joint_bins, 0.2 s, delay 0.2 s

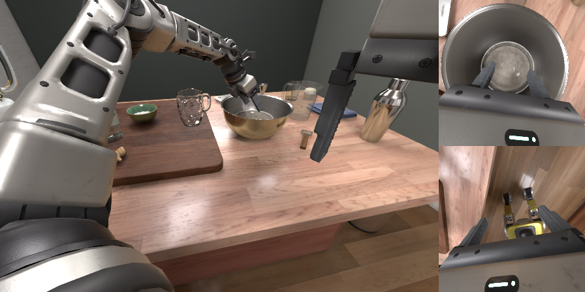R joints 131 10 -82 96 -48 98 -88, 278 29 261, 0 0 -100, 0 -100 0, 110. L joints -47 141 17 64 -22 42 -32, 628 403 130, 55 -18 -81, -30 -95 0, 68. Torso joints 377. Camera 104 62 359, 60 58 -56, 70 -72 0

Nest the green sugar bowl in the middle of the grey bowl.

128 128 128 129 128 128 128 255 155 122 118 151 96 131 178 146 129
